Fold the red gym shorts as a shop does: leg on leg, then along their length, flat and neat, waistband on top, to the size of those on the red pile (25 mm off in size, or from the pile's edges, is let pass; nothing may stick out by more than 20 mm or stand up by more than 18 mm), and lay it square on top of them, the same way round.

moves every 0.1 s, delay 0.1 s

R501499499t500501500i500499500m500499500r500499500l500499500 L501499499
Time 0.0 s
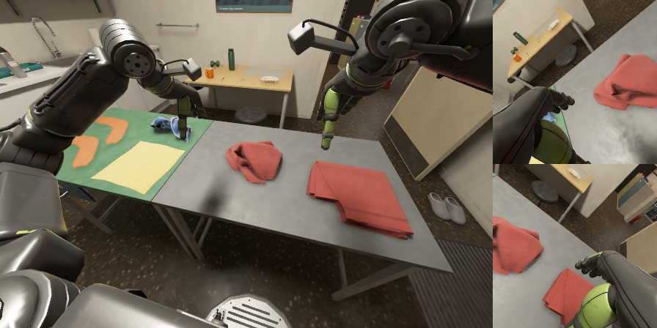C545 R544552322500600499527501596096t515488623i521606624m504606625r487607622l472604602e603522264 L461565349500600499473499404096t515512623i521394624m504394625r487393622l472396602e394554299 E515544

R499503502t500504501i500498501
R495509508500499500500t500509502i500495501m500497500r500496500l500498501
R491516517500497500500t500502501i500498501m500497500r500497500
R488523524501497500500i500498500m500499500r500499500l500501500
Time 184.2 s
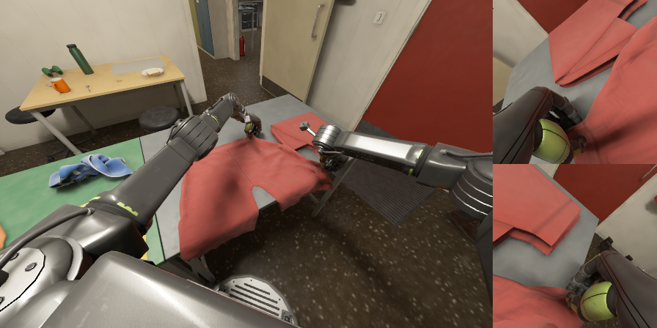C549 R578626350500600500587500550000t516544622i521557625m504555624r487553622l472554609e596554275 L508629402500600500416500446019t515468623i521435625m504433625r488437622l472435610e468565320 E518548

Ll500501500
Lt500502500
hold
hold
hold
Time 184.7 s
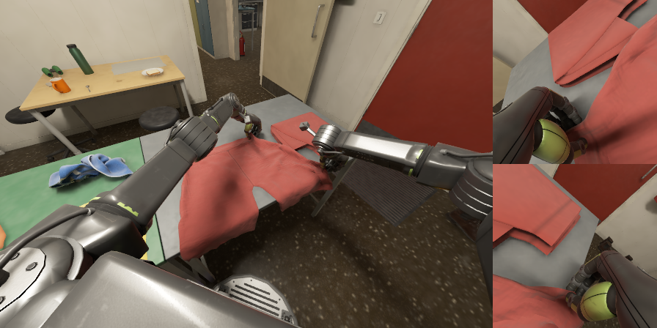C549 R578626350500600500587500550000t516544622i521557625m504555624r487553622l472554609e596554275 L508629402500600500416500446022t515471624i521435625m504434625r488439622l472437610e468566320 E518548

Li500499500
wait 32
Lt500501501i500500501r500498500l500499500
Lt500502501i500499501m500499500r500495500l500496500
Lt500503500m500498500r500493500l500494500
Lt500502500i500499500l501494500
Lt500502500
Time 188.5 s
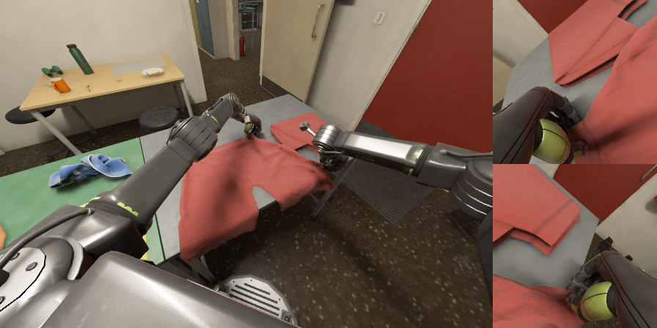C549 R578626350500600500587500550000t516544622i521557625m504555624r487553622l472554609e596554275 L508629402500600500416500446025t515473624i521433626m504433625r488434622l472433610e468566320 E518548

hold
R500498499 Lt500495500i500506500m500504500r500505500l500505500e497504500
R499494499 L500497497e492508500
R497489498 L499496497i500506500m500505500r500505500e490508500
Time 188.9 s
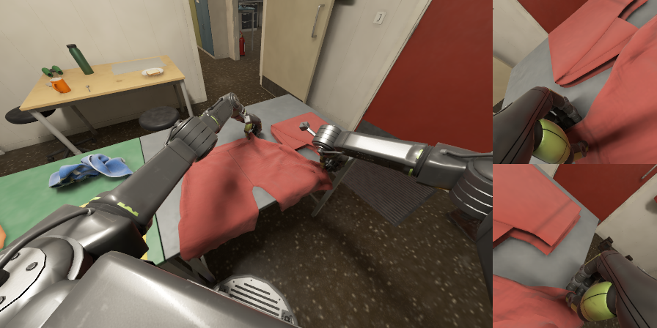C549 R578626350500600500587500550000t516544622i521557625m504555624r487553622l472554609e596554275 L508629402500600500416500446026t515473624i521433626m504433625r488433622l473430610e467566320 E518548

R495483497 L499494497t500496500i500506500m500505500r500505500l500506500
R494479496 L498493497i500506500m500505500r500505500l500506500
R493477496 L499492497t500496500i500507499m500505500r500505500l500506500
R491478495 L498492497t500496500i500507499m500505500r500505500l500506500
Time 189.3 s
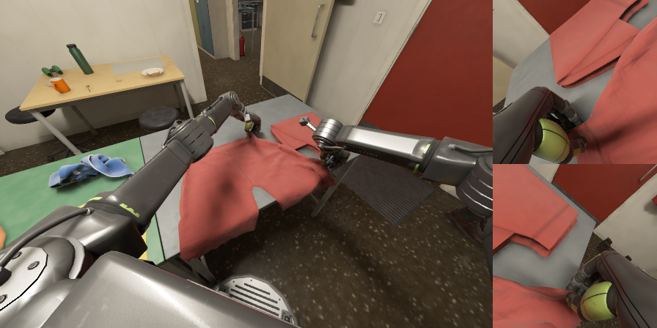C549 R577619349500600500587500550000t516544622i521557625m504555624r487553622l472554609e597550275 L508627402500600500416500446013t515468624i521441626m504439625r488440622l472438610e465568320 E518548

R490478495 L498492497t500496500i500506500m500505500r500505500l500506500
R489478495 L498493497t500495500i500505500m500505500r500505500l500506500
R489478495 L498492497t500495500i500506499m500505500r500506500l500506499
R489479494 L498492497t500494500i500506498m500505500r500506500l500506499
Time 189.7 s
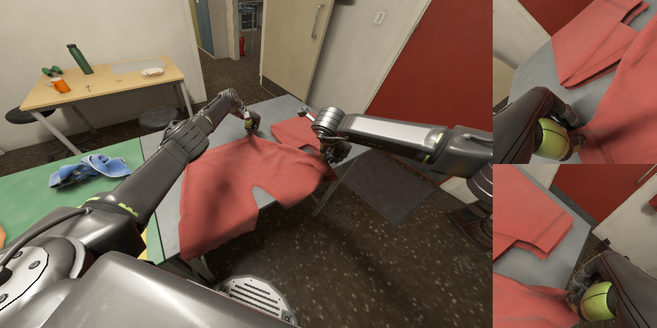C549 R572610347500600500587500550000t516544622i521557625m504555624r487553622l472554609e596545275 L507625402500600500416500446003t515464625i521447626m504445625r487446622l472446610e461568320 E518548

R488480493 L498492497t500493499m500506499r500506500
R487480493 L498492497t500496499m500506500
R486480493500498500500 L498493497500499500500t501488496i499506498m500503498
R486481493500497500500 L498493497500498500500t502479493i498511496m501505497
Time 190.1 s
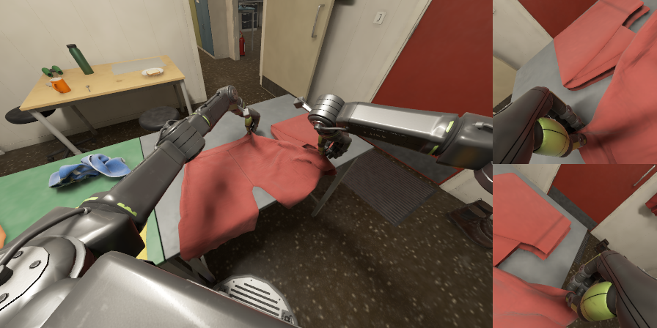C549 R567601345500600500587500550000t516544622i521557625m504555624r487553622l472554609e595540275 L507622402500600500416500446001t515464626i522449626m504449626r487453622l472451609e459569321 E518548

R486482493499496500500 L497493497500498500500t503470488i498515494m501506495
R485483492499496500500 L497493497500498500500
R484484491500496500500 L498493497m500507496
R484484491500496500500 L497494497500498500500i493513494
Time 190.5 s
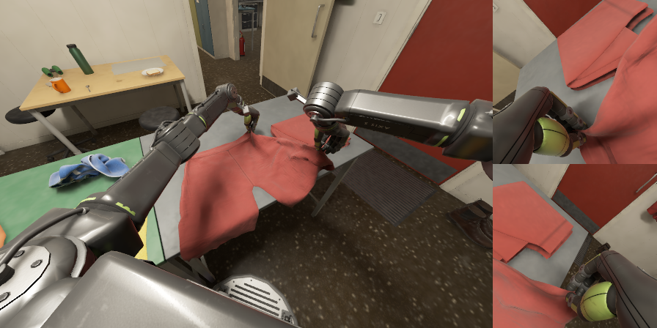C549 R560594342500600500584500555000t516544622i521557625m504555624r487553622l472554609e593536275 L506619402500600500418500443000t516462625i526450625m504450625r487453622l472451609e455570321 E518548

R484485491500497500500 L498494497
R483485491500497500500 L498494498500498500500i493512495
R482486491500497500500 L497493498
R482487490500497500500 L497493498500499500500
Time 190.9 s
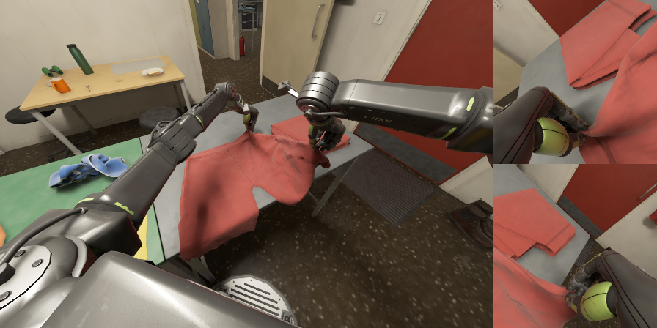C549 R553587339500600500581500559000t516544622i521557625m504555624r487553622l472554609e591532275 L505618402500600500419500441000t515461625i525450625m504451624r487453622l472452609e453571321 E518548

R482487490500496501500 L497494497500498500500t503473489i496514494
R483487490500496501500 L498494497
R487490492 L498496498500499500500
R492494495500499500500 L499496498
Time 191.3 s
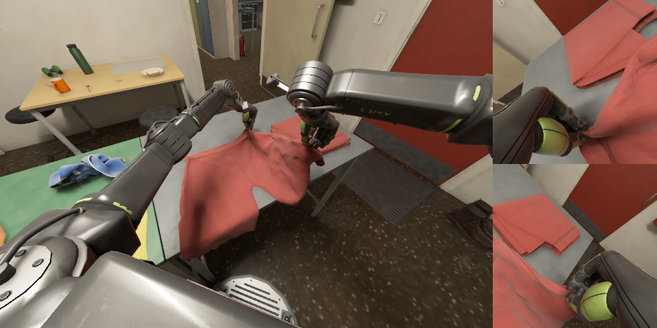C549 R545582335500600500577500564000t516544622i521557625m504555624r487553622l472554609e588529275 L504615402500600500421500439000t515461625i526451625m503451625r487453622l472452609e450571321 E518548

R497497497
R500498498
hold
hold
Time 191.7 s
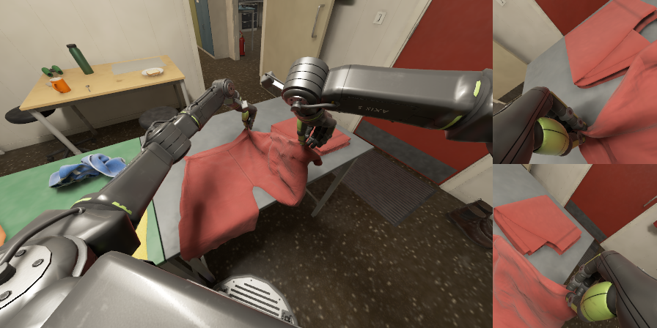C549 R543581334500600500577500564000t516544622i521557625m504555624r487553622l472554609e587528276 L503615402500600500421500439000t515461625i525450625m503450625r487453622l472452609e449571321 E518548

hold
hold
L501498497
hold
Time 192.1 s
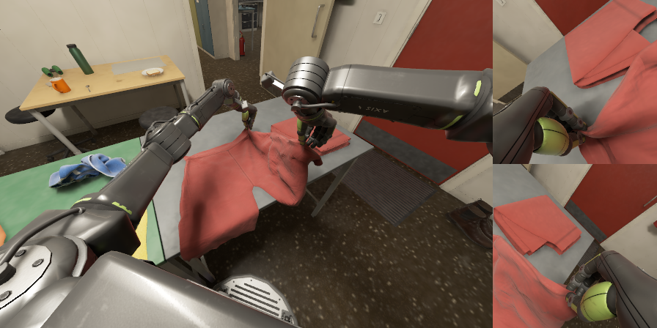C549 R543580334500600500577500564000t516544622i521557625m504555624r487553622l472554609e587528276 L503615402500600500421500439000t515461625i525450625m503450625r487453622l472452609e449571321 E518548

L500499497
hold
hold
hold
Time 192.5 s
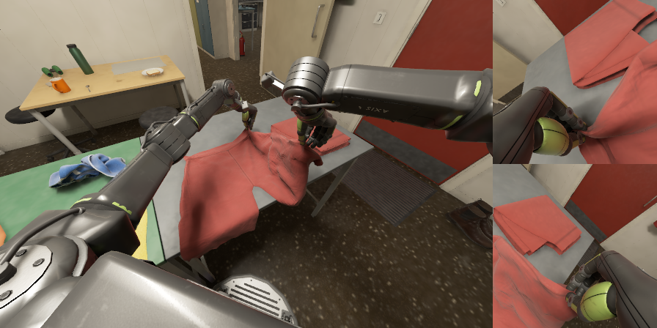C549 R543581334500600500577500564000t516544622i521557625m504555624r487553622l472554609e587528276 L503615401500600500421500439000t515461625i525450625m503450625r487453622l472452609e449571321 E518548

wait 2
B495504500
B486512500
L498497497 B475520500
B467527500
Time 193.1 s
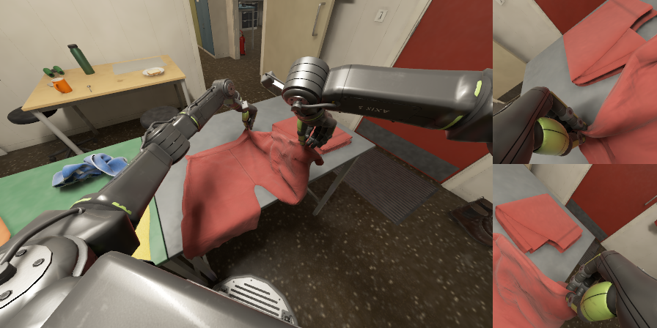C549 R542581334499600499577501564000t516544622i521557625m504555624r487553622l472554609e586528275 L503615401499600500421499439000t515461625i525450625m503450625r487453622l472452609e448571321 E518548

B460533500
B455537500
B453539501
B453539501
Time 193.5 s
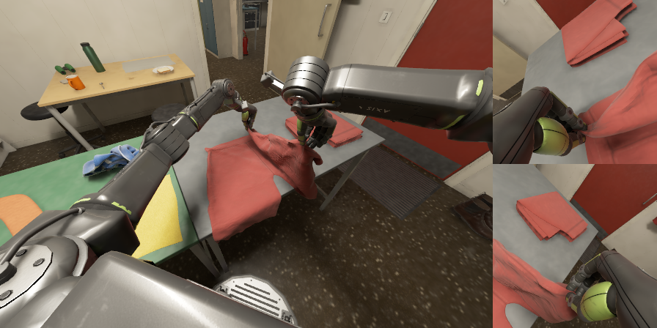C549 R542580334500600500577500564000t516544622i521557625m504555624r487553622l472554609e590528277 L503615401500600500421500439000t515461625i525450625m503450625r487453622l472452609e451571323 E518548

B455537500
B459534500
B465529500
B473522500
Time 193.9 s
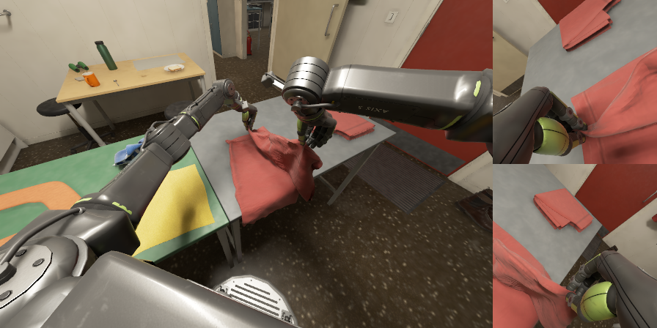C549 R543580335500600500577500564000t516544622i521557625m504555624r487553622l472554609e590528278 L504615402500600500421500439000t515461625i525450625m503450625r487453622l472452609e452571323 E518548

R503500500 B482514500
Rr500499500 B492506500
hold
hold
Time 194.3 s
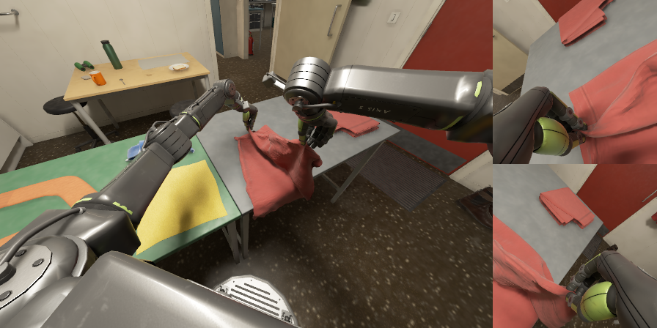C549 R544580335500600500577500564000t516544622i521557625m504555624r487552622l472554609e589529276 L504615402500600500421500439000t515461625i525450625m503450625r487453622l472452609e451571322 E518548

hold
hold
hold
hold
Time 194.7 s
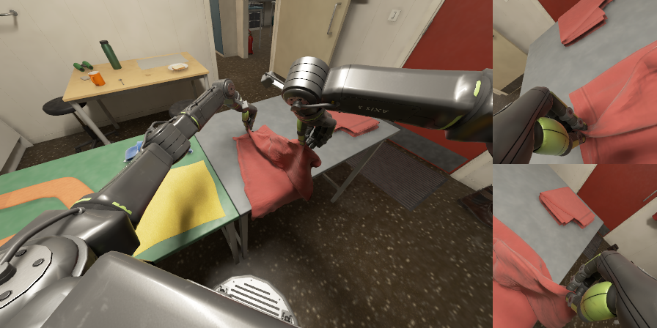C549 R542581334500600500577500564000t516544622i521557625m504555624r487552622l472554609e587528276 L503615401500600500421500439000t515461625i525450625m503450625r487453622l472452609e449571321 E518548

hold
hold
hold
hold
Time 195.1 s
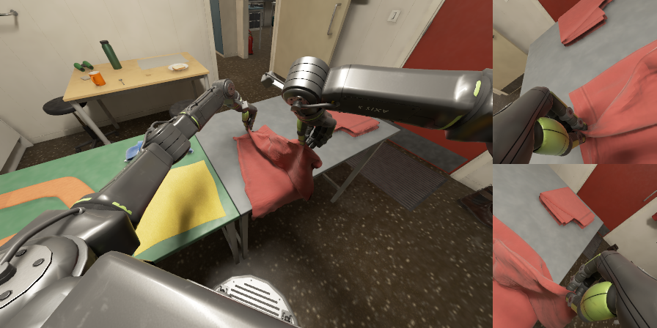C549 R543581334500600500577500564000t516544622i521557625m504555624r487552622l472554609e587528276 L503615401500600500421500439000t515461625i525450625m503450625r487453622l472452609e449571321 E518548

hold
hold
hold
hold
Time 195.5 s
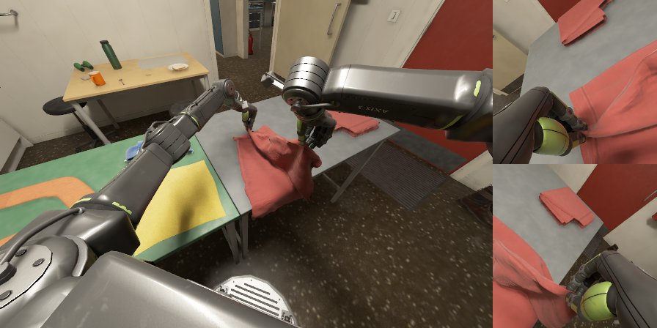C549 R543581334500600500577500564000t516544622i521557625m504555624r487552622l472554609e587528276 L503615401500600500421500439000t515461625i525450625m503450625r487453622l472452609e449571321 E518548

hold
hold
hold
hold
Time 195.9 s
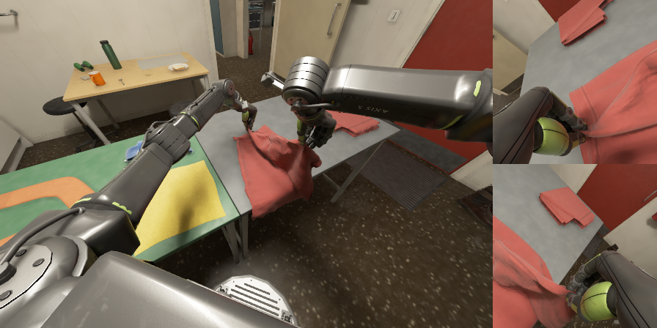C549 R543581334500600500577500564000t516544622i521557625m504555624r487552622l472554609e587528276 L503615401500600500421500439000t515461625i525450625m503450625r487453622l472452609e449571321 E518548

hold
R497500497 L499499498
R492503495500499500500 L498499498
R488505492500498500500 L496499497
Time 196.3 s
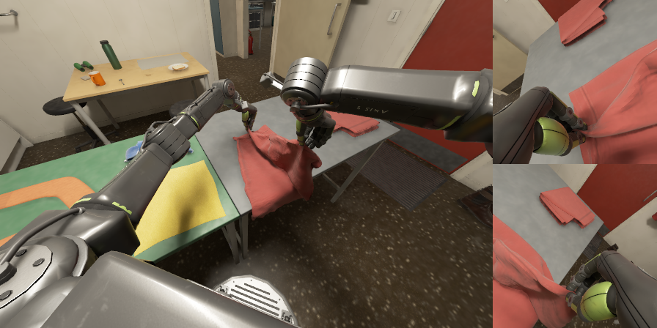C549 R541581334500600500576500564000t516544622i521557625m504555624r487552622l472554609e587528276 L503615401500600500421500439000t515461625i525450625m503450625r487453622l472452609e449571321 E518548

R485507491 L495500497
R483508491500498500500 L495500497
R484508491500498500500 L496500497
R485509491500498500500 L496500498
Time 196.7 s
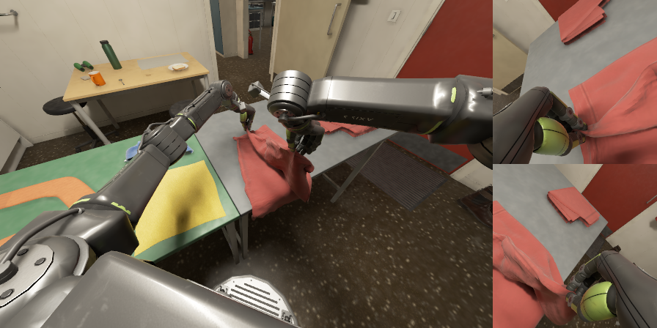C549 R535585331500600500575500567000t516544622i521557625m504555624r487552622l472554609e584529278 L501616401500600500421500439000t515461625i525450625m503450625r487453622l472452609e447572321 E518548

R485510491500498500500 L496500498
R485510491500498500500 L496500497
R485510491500497500500 L496500497
R486510492 L495501497
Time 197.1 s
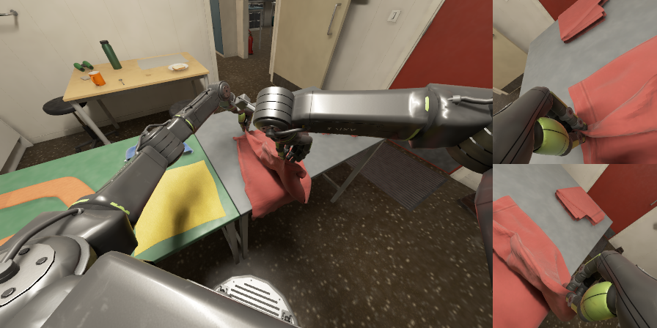C549 R528589328500600500573500569000t516544622i521557625m504555624r487552622l472554609e579531280 L499616400500600500421500439000t515461625i525450626m503450625r487453622l472452609e445573320 E518548

R486511492500498500500 L496501497
R487512492500498500500 L497501498
R487513492500498501500 L496500498
R488514492501498501500 L496501498
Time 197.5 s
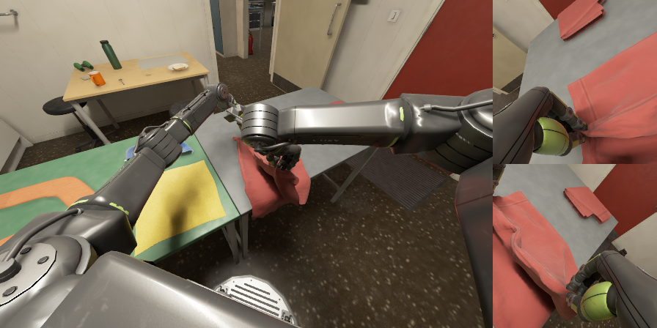C549 R521595325500600500570500571000t516544622i521557625m504555624r487552622l472554609e575534282 L497618400500600500421500439000t515461625i525450626m503450625r487453622l472452609e443574320 E518548

R488514493500498500500 L496501497
R489514493500498500500 L497501497
R489515493500498500500 L497502498
R490516493500498500500e493518505 L497502498
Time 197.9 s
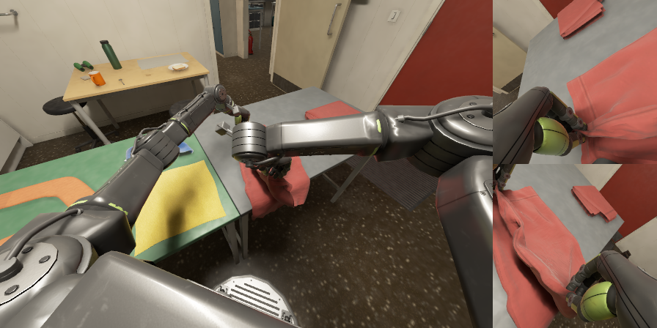C549 R516602322500600500568500574000t516544622i521557625m504555624r487552622l472554609e571537284 L496619400500600500421500439000t515461625i525450626m503450625r487453622l472452609e441575320 E518548

R491515495e496525505 L497502498
R491516494500499501500e494529505 L497502498
R491516494500498500500e496527503 L497502498
R492517495501498500500e495527502 L498502498e499501500
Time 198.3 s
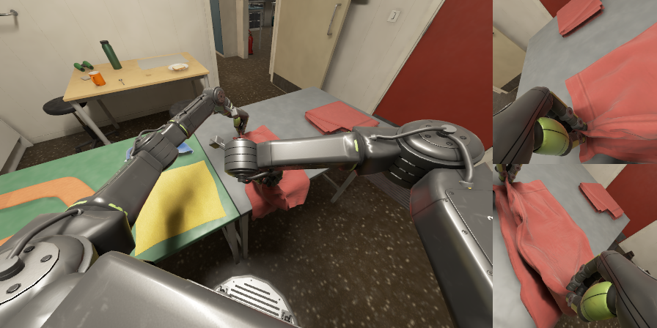C549 R511610320500600500566500575000t516544622i521557625m504555624r487552622l472554609e569547287 L494621400500600500421500439000t515461625i525450626m503450625r487453622l472452609e440577319 E518548

R493517495e496527501 L498502497e499499499
R495511497500499500500e496516500 L499498499e500498498
R498509497500499500500 L499502497e501503499
L500499498
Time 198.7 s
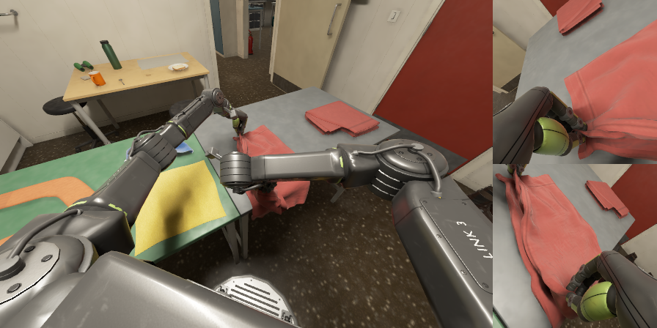C549 R509616319500600500565500576000t516544622i521557625m504555624r487552622l472554609e566557287 L493622399500600500421500439000t515461625i525450626m503450625r487453622l472452609e439577319 E518548

hold
hold
hold
R500499499
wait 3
R499501498 L500499498
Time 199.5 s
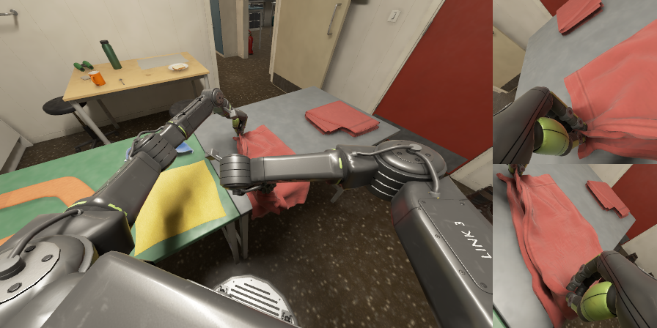C549 R508617319500600500565500576000t516544622i521557625m504555624r487552622l472554609e566557287 L493622399500600500421500439000t515461625i525450626m503450625r487453622l472452609e439577319 E518548

R498503497 L498500498
R496505496e497508500 L496501497
R495506495e495512500 L495502496
R495508495e496516499 L495502497
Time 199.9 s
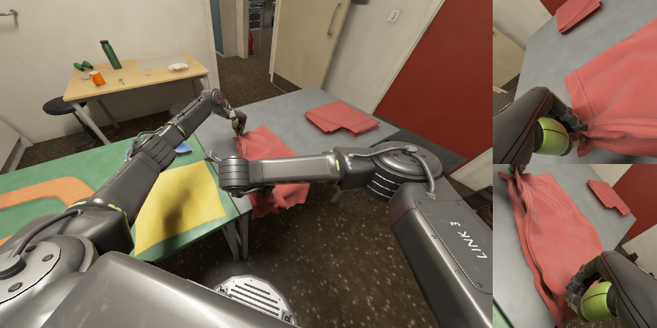C549 R507618318500600500565500576000t516544622i521557625m504555624r487552622l472554609e565559287 L492622399500600500421500439000t515461625i525450626m503450625r487453622l472452609e438578319 E518548

R495508495e496514499 L495502497
R496508496e496511499 L496502497
R496509496 L497504496
R496509496 L498503497
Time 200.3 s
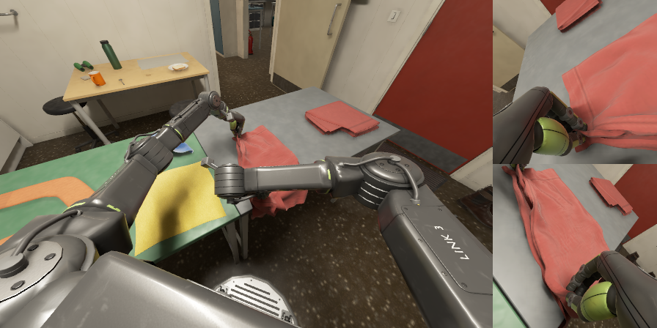C549 R505623316500600500564500576000t516544622i521557625m504555624r487552622l472554609e563565287 L490624398500600500421500439000t515461625i525450626m503450625r487453622l472452609e436579318 E518548

R497509496e498513498 L498504498
R499506497e498513498 L498503498
R500503498e500510498
R500501499 L500500498
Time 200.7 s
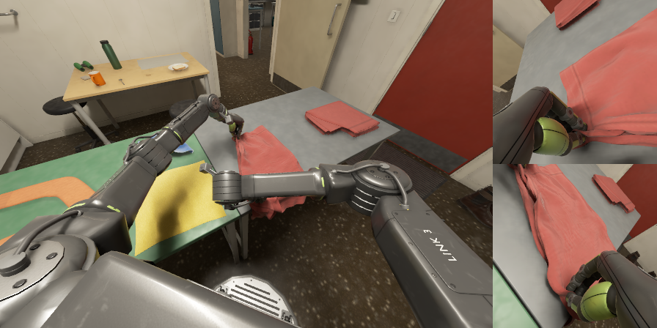C549 R504626315500600500564500576000t516544622i521557625m504555624r487552622l472554609e562570286 L489626398500600500421500439000t515461625i525450626m503450625r487453622l472452609e435580317 E518548

hold
hold
hold
hold
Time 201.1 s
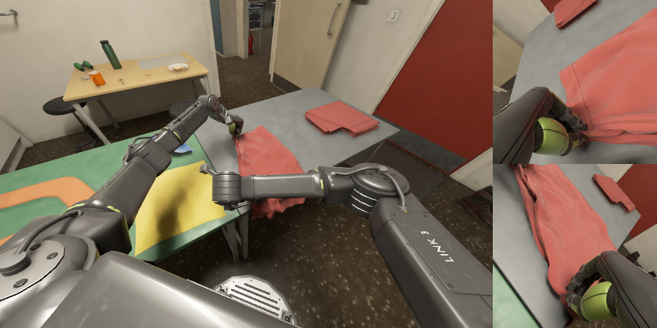C549 R503627315500600500564500576000t516544622i521557625m504555624r487552622l472554609e562571286 L489627398500600500421500439000t515461625i525450626m503450625r487453622l472452609e435581317 E518548

hold
L500498500
hold
hold
